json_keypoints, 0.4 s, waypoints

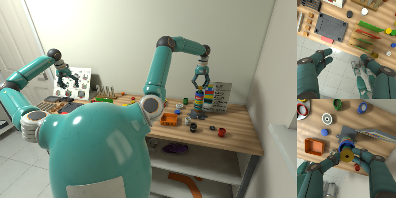R 379 -617 238, 1 0 -100, -8 -100 0, 27, tips 0 -22 145, 12 21 147, -12 22 147. L 546 245 284, 25 -5 -97, -16 -99 1, 70, tips 0 44 145, 12 -43 146, -12 -43 146. Base. Camera -529 -148 708, 87 -11 -49, -16 -99 -6
{"right": {"points": [378.2, -617.2, 358.4, 380.9, -594.2, 238.4, 377.0, -640.7, 238.4], "thumb": [0.0, -22.3, 145.2], "index": [11.5, 21.0, 146.6], "middle": [-11.5, 21.9, 146.6]}, "left": {"points": [515.6, 250.2, 399.8, 538.4, 200.3, 284.0, 552.9, 288.8, 283.5], "thumb": [0.0, 44.0, 145.5], "index": [11.5, -42.6, 146.4], "middle": [-11.5, -42.8, 146.3]}, "base": [0.0, 0.0, 0.000]}

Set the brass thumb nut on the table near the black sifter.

{"right": {"points": [377.5, -617.6, 372.3, 379.7, -601.8, 252.3, 376.8, -633.9, 252.3], "thumb": [0.0, -7.8, 140.0], "index": [11.5, 9.7, 142.9], "middle": [-11.5, 9.8, 142.7]}, "left": {"points": [515.5, 250.3, 399.7, 538.3, 200.1, 284.0, 552.9, 289.1, 283.4], "thumb": [0.0, 43.7, 145.6], "index": [11.5, -42.1, 146.4], "middle": [-11.5, -42.3, 146.4]}, "base": [0.0, -0.1, 0.000]}
